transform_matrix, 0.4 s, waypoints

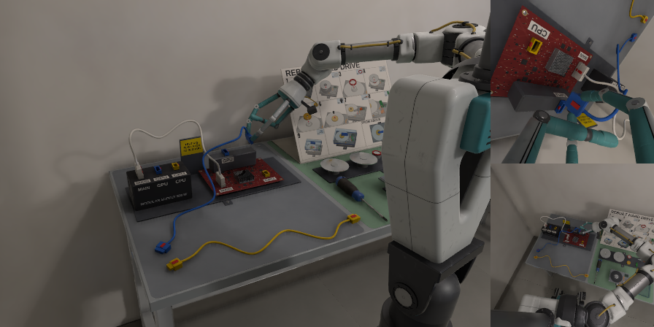R 634 -87 137, 14 71 -69, 11 68 73, 50, tips 0 53 154, 18 11 201, -19 10 201. Base. Camera -228 540 607, 73 -50 -47, -57 -82 1
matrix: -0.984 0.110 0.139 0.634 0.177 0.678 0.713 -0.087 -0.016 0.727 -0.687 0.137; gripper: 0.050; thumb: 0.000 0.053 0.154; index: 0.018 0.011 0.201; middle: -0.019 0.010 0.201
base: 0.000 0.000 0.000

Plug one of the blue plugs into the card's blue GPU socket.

matrix: -0.982 0.067 0.175 0.697 0.186 0.479 0.858 -0.046 -0.026 0.875 -0.483 0.124; gripper: 0.035; thumb: 0.000 0.053 0.155; index: 0.002 0.009 0.196; middle: -0.003 0.009 0.197
